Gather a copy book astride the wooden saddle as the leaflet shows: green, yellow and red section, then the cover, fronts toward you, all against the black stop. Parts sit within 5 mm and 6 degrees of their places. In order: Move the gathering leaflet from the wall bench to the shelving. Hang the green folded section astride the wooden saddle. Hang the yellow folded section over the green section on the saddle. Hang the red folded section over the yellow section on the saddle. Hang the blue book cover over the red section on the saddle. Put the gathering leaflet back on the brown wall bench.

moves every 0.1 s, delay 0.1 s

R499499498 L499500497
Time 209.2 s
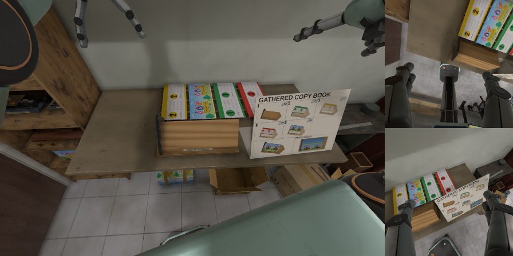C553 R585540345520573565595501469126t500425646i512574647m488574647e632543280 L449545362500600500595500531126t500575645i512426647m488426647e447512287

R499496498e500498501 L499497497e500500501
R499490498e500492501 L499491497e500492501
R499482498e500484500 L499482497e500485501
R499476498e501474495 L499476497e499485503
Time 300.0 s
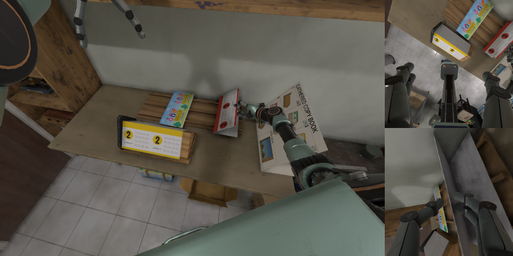C553 R567661411447547570539587471014t500485644i512515645m488516646e591611293 L449545362500600499595500531126t500575645i512426647m488426647e447512286

R494507498503497496500t500497503i500501502m500501502
R496506498504497495500t500503499i500498499m500497499
R497504498504497495500t500510495i500493497m500491496
R498502497504497495500t500518491i500486495m500485494
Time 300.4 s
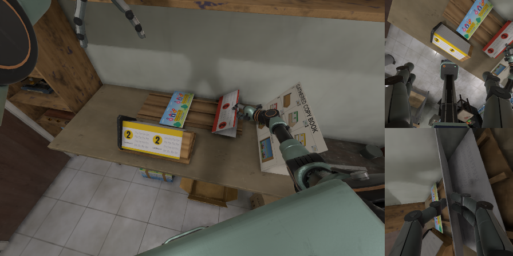C553 R565665411447547570545586476004t500490644i512511645m488512646e589612294 L449545362500600499595500531126t500575645i512426647m488426647e447512286

R500501497504497496500t500512494i500490496m500488495
R501501497503497495500t500510496i500493498m500490497
R500501497503497495500t500508497i500494498m500492497
R500500497504497495500t500506497i500496498m500495498
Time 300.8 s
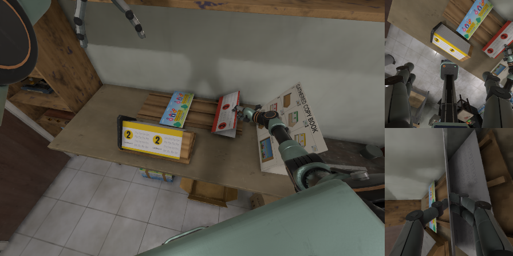C553 R564667410447547570552584483000t500494643i512507644m488508645e588612294 L449545362500600499595500531126t500575645i512426647m488426647e447512286

R500500498t500503499i500498499m500497499
R500499499501499499500t500501500i500499500m500499500
Rt500499500i500499500m500501500
R499498498t500501499i500497499m500499499
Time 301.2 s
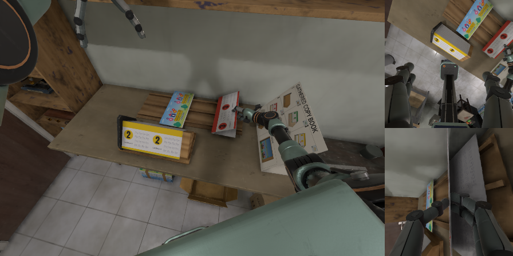C553 R565668410447547570556582487000t500493643i512509645m488508645e588612294 L449545362500600499595500531126t500575645i512426647m488426647e447512286

Rt500512494i500489495m500491496
Rt500522486i500481490m500482491
Rt500525483i500478488m500480490
Rt500525484i500478488m500480490
Ri500478488
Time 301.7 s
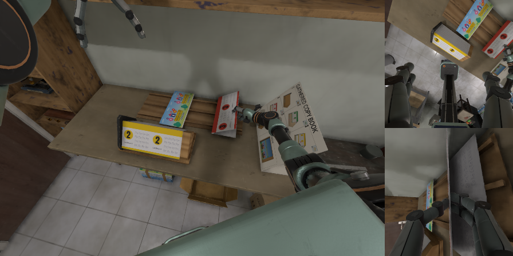C553 R565668410447547570556582488000t500495642i512507644m488507644e588612294 L449545362500600499595500531126t500575645i512426647m488426647e447512286

hold
hold
R501488498500500501500
R503476497501500502500
R505464496501500504500
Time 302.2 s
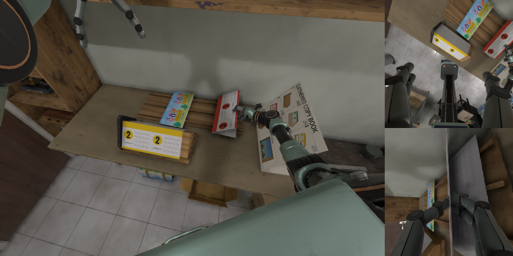C553 R565665410446547570555582487000t500495642i512507644m488507645e589612293 L449545362500600499595500531126t500575645i512426647m488426647e447512286

R507455495501500506500
R509447493502500508500
R511446491502500510500
R513447489502501512500
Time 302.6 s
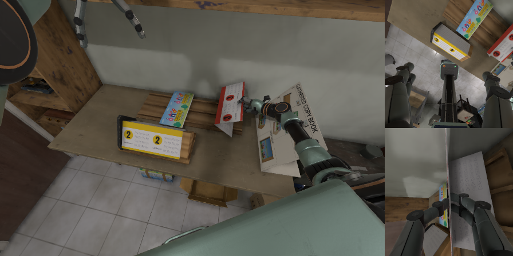C553 R569645408443540571547587489000t500495642i512507644m488507645e600609288 L449545362500600499595500531126t500575645i512426647m488426647e447512286

R512450487503501514500
R501453487506501515500
R486456488509503515500
R468466490511505513500
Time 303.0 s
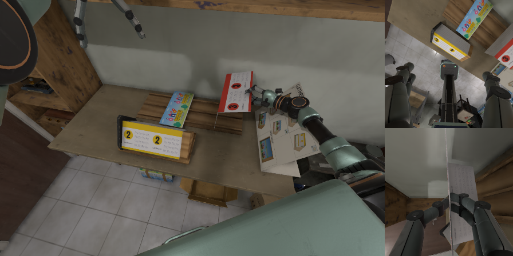C553 R571624403438524574529596493000t500495642i512507644m488507645e613600281 L449545362500600499595500531126t500575645i512426647m488426647e447512287

R455475492512506511500i500477487
R455476493512508510500
R462473492511511510500
R472472490510513510500
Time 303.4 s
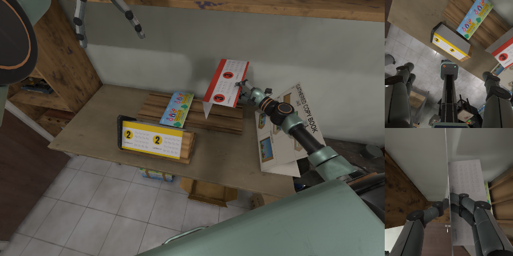C553 R554612401445501583513599508000t500495642i512507644m488507645e610606276 L449545362500600499595500531126t500575645i512426647m488426647e447512287

R481472489508514509500
R489474489506516509500
R497477489504517508500
R503481489502517507500
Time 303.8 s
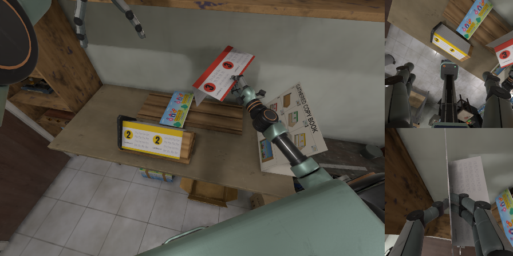C553 R548601397466486593502599516000t500495642i512507644m488507645e601615270 L449545362500600499595500531126t500575645i512426647m488426647e447512287

R508485489500518506500
R513490489499518505500
R517494488498518504500
R521498488496518503500
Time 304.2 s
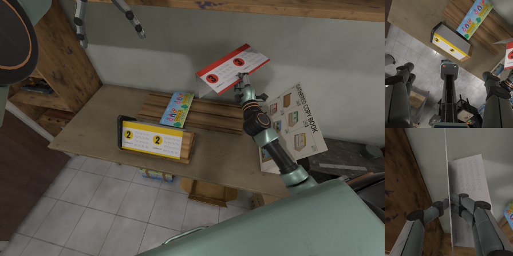C553 R553596393493485599498599515000t500495642i512507644m488507645e594621266 L449545362500600499595500531126t500575645i512426647m488426647e448512287

R523502488494518502500
R524506488493517501500
R524509488493516500500
R520508490494514500500
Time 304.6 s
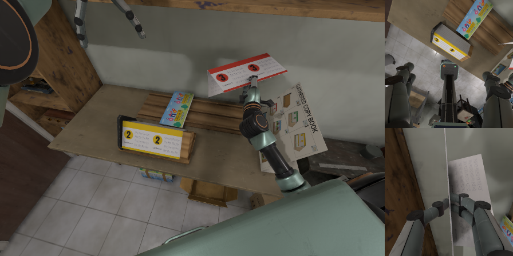C553 R564599388519495598499600506000t500495642i512507644m488507645e590623263 L449545362500600499595500531126t500575645i512426647m488426647e447512287

R514506493495510500500t500523485i500477486
R508503496497505499500
hold
hold
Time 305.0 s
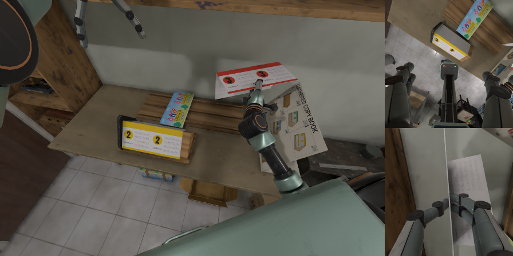C553 R570602386530501595500600499000t500495642i512507644m488507645e588624262 L449545362500600499595500531126t500575645i512426647m488426647e447512287

hold
hold
hold
B501504499
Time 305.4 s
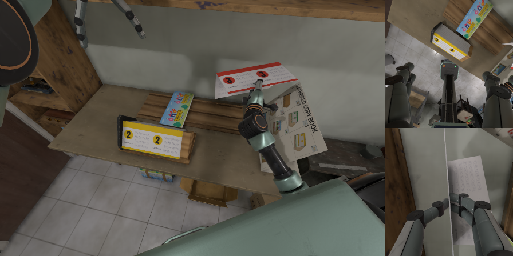C553 R570602386530501595500600499000t500495642i512507644m488507645e588624262 L449545362500600499595500531126t500575645i512426647m488426647e447512287

B502509497
B503515495
B503521493
B505527491
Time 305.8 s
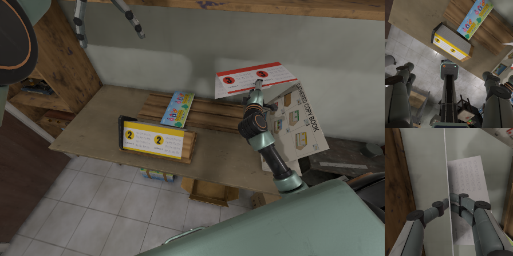C553 R570602386530501595500600499000t500495642i512507644m488507645e588624262 L449545362500600499595501531126t500575645i512426647m488426647e447512287

B506532489
B507537487
B508543485
B509546483
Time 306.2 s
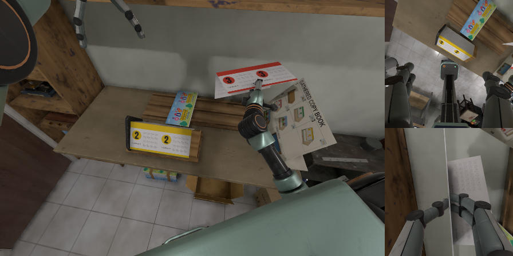C553 R570602386530501595500600499000t500495642i512507644m488507645e589624263 L449545362500600499595500531126t500575645i512426647m488426647e448512287

B510551482
B510555481
B511559479
B512563478
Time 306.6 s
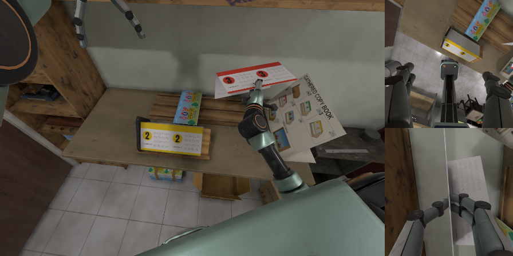C553 R570602386530501595500600499000t500495642i512507644m488507645e590624263 L449545362500600499595500531126t500575645i512426647m488426647e449512287

B513566477
B514567476
B514569476
B514571476
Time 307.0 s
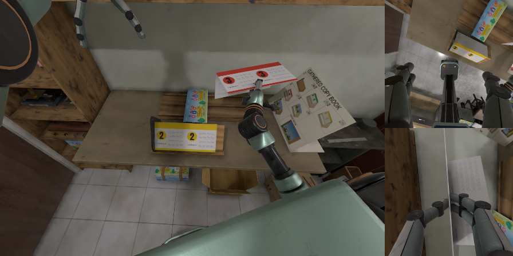C553 R570602386530501595500600499000t500495642i512507644m488507645e591624264 L449545362500600500595500531126t500575645i512426647m488426647e450512287

B514572475
B515572474
B514572475
B514570476
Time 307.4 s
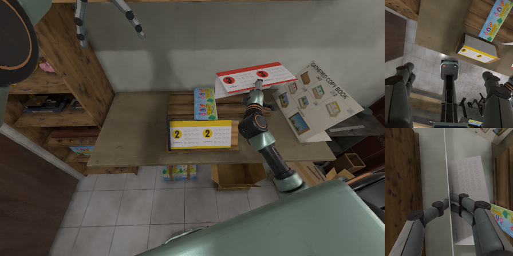C553 R570602386530501595500600499000t500495642i512507644m488507645e592624264 L449545362500600499595500531126t500575645i512426647m488426647e451512287

Rt500523486i500476486 B514570475
B514569475
B513566477
B513565478
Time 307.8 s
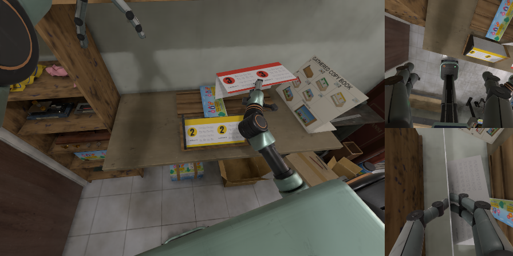C553 R570602386530501595500600499000t500494643i512506644m488507645e592624264 L449545362500600499595500531126t500575645i512426647m488426647e451512287

B512563478
B511558479
B511556480
B510551482
